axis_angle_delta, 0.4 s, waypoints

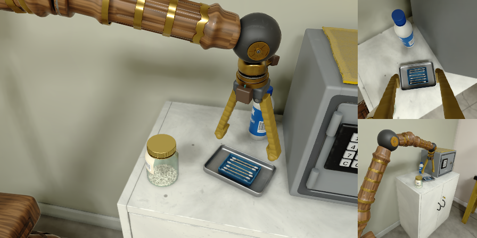R 965 146 109, 9 17 -98, 89 -46 0, 132. Camera 859 -478 638, -10 80 -60, 99 13 0

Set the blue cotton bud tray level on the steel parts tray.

done
